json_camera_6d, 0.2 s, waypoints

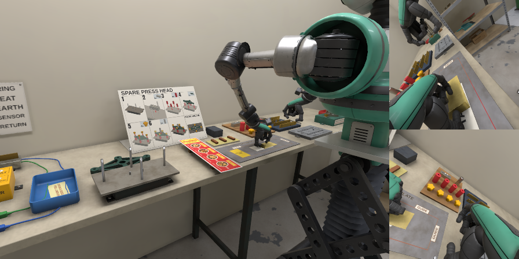R 504 -45 1182, -2 95 31, -41 -29 87, 29, tips 16 17 107, 16 77 107, 6 43 75, -10 40 66, -22 39 60. L 341 78 1141, 6 93 37, -80 27 -53, 22, tips 16 -21 106, 17 -72 107, 6 -44 74, -10 -40 66, -21 -39 59. Base. Camera 424, 3 -95 -31
{"right": {"position": [0.504, -0.045, 1.182], "rotation": [-0.912, 0.108, -0.396, -0.410, -0.288, 0.865], "gripper": 0.029, "thumb": [0.016, 0.017, 0.107], "index": [0.016, 0.077, 0.107], "middle": [0.006, 0.043, 0.075], "ring": [-0.010, 0.040, 0.066], "little": [-0.022, 0.039, 0.060]}, "left": {"position": [0.341, 0.078, 1.141], "rotation": [0.594, 0.268, -0.759, -0.803, 0.266, -0.534], "gripper": 0.022, "thumb": [0.016, -0.021, 0.106], "index": [0.017, -0.072, 0.107], "middle": [0.006, -0.044, 0.074], "ring": [-0.010, -0.040, 0.066], "little": [-0.021, -0.039, 0.059]}, "base": [0.000, 0.000, 0.000]}

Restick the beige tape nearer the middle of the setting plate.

{"right": {"position": [0.504, -0.045, 1.182], "rotation": [-0.912, 0.108, -0.396, -0.410, -0.288, 0.865], "gripper": 0.028, "thumb": [0.016, 0.017, 0.106], "index": [0.015, 0.077, 0.108], "middle": [0.006, 0.043, 0.075], "ring": [-0.010, 0.040, 0.066], "little": [-0.022, 0.039, 0.060]}, "left": {"position": [0.340, 0.081, 1.142], "rotation": [0.593, 0.273, -0.758, -0.805, 0.214, -0.553], "gripper": 0.022, "thumb": [0.017, -0.022, 0.106], "index": [0.017, -0.072, 0.107], "middle": [0.006, -0.044, 0.075], "ring": [-0.010, -0.040, 0.066], "little": [-0.021, -0.039, 0.059]}, "base": [0.000, 0.000, -0.001]}
